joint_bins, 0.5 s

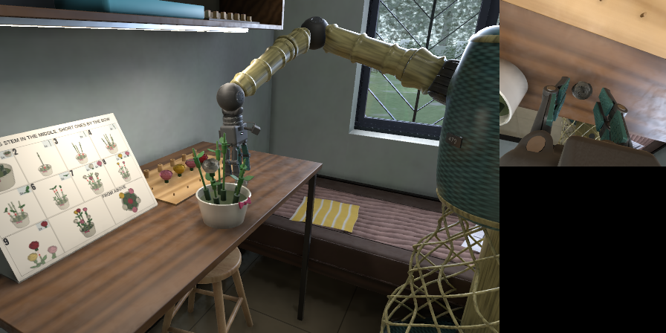R joints 115 44 49 100 -68 -67 77, 744 -263 79, -10 6 -99, -57 -82 1, 56. Torso joints 612. Camera 839 855 493, -11 -93 -34, -99 11 2

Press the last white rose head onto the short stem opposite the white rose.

134 128 123 144 104 137 150 127 128
